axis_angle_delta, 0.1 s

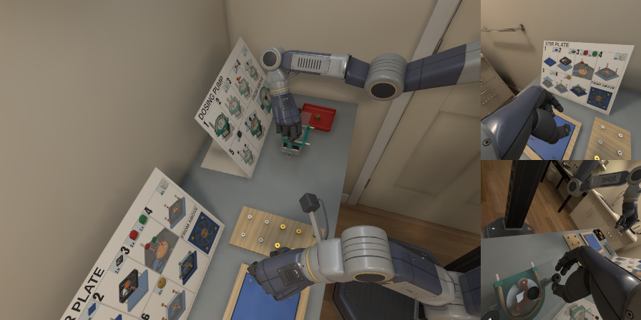R 568 -146 936, 0 0 -100, -63 78 0, 22, tips 15 28 124, 24 66 125, 6 65 125, -10 42 65, -21 39 59. L 497 284 1018, 37 -31 -88, -64 -77 0, 15, tips 15 -26 124, 15 -68 125, 6 -43 74, -10 -40 66, -21 -39 59. Base. Camera 422 451 1635, 30 -51 -81, -92 -38 -9

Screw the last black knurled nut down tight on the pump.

right position: 0.1 0.0 -0.1; rotation: -0.21 0.18 -0.96 0.2; gripper: 2.2; thumb: 0.0 0.0 0.0; index: 0.0 0.0 0.0; middle: 0.0 0.0 0.0; ring: 0.0 -0.1 0.1; little: 0.0 0.0 0.0
left position: 0.0 0.0 0.0; gripper: 1.5; thumb: 0.0 0.0 0.0; index: 0.0 0.1 0.0; middle: 0.0 0.0 0.0; ring: 0.0 0.0 0.0; little: 0.0 0.0 0.0
base: 0.0 0.0 0.0
